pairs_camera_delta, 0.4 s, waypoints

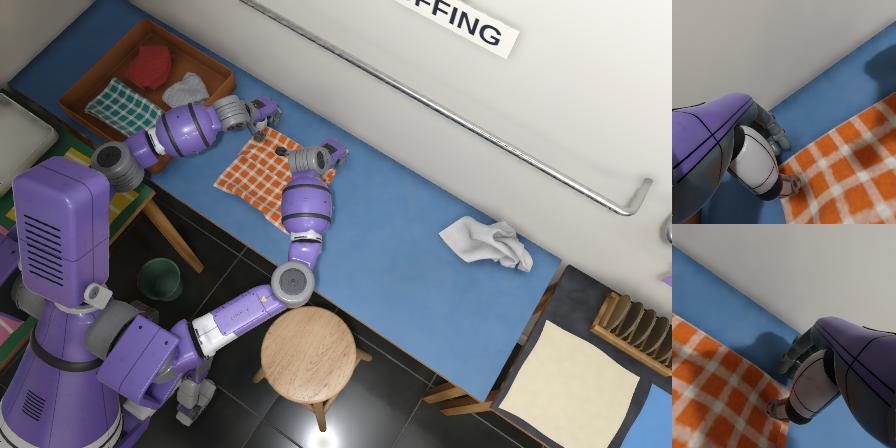R -24 -162 1476, -2 36 93, 57 -76 30, 34, tips 15 22 124, 21 71 125, 4 71 126, -12 72 122. L -188 -271 1515, -1 35 94, -56 77 -30, 34, tips 15 -22 124, 21 -71 125, 4 -71 125, -12 -72 121. Base. Camera 2126, 1 -35 -93

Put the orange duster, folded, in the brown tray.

R: position x=+0 y=+4 z=+8 grip=+1 thumb thumb_x=+0 thumb_y=+0 thumb_z=+0 index index_x=+0 index_y=+0 index_z=+0 middle middle_x=+0 middle_y=+0 middle_z=+0 ring ring_x=+0 ring_y=+0 ring_z=+0 | L: position x=+0 y=+3 z=+8 grip=+1 thumb thumb_x=+0 thumb_y=+0 thumb_z=+0 index index_x=+0 index_y=+0 index_z=+0 middle middle_x=+0 middle_y=+0 middle_z=+0 ring ring_x=+0 ring_y=+0 ring_z=+0 | base forward=+0 left=+0 turn_left=+0.0
